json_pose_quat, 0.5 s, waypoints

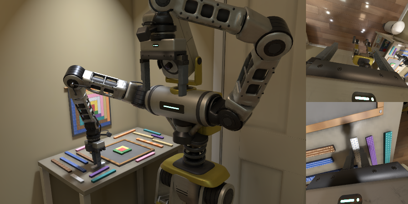R 154 -463 26, -1 11 -99, -3 99 11, 19. L 359 183 510, 0 0 -100, 0 -100 0, 110. Base. Camera 851 624 628, -70 -68 -22, -69 72 -3
{"right": {"position": [0.154, -0.463, 0.026], "rotation": [0.002, 0.017, -0.998, -0.053], "gripper": 0.019}, "left": {"position": [0.359, 0.183, 0.510], "rotation": [0.000, -1.000, 0.000, 0.000], "gripper": 0.110}, "base": [0.000, 0.000, 0.000]}

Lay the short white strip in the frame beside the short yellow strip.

{"right": {"position": [0.080, -0.504, 0.051], "rotation": [0.001, 0.012, -0.995, -0.096], "gripper": 0.000}, "left": {"position": [0.358, 0.184, 0.510]}}
